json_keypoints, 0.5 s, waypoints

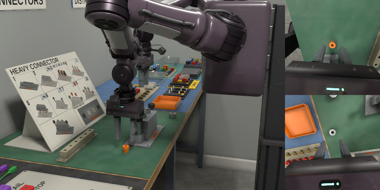R 416 -246 133, 0 0 -100, 14 99 0, 37. L 357 155 52, 0 0 -100, 100 -9 0, 39. Base. Camera 11 1108 464, 28 -92 -26, -96 -29 0
{"right": {"points": [416.5, -245.9, 252.8, 412.4, -274.6, 132.9, 420.2, -217.9, 132.7]}, "left": {"points": [356.6, 155.0, 172.4, 386.5, 152.1, 52.6, 327.8, 157.6, 52.3]}, "base": [0.0, 0.0, 0.000]}

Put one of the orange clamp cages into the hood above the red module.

{"right": {"points": [416.4, -246.0, 252.8, 412.4, -274.7, 132.9, 420.1, -218.0, 132.7]}, "left": {"points": [356.9, 154.3, 144.3, 386.7, 151.2, 24.5, 328.0, 156.8, 24.2]}}
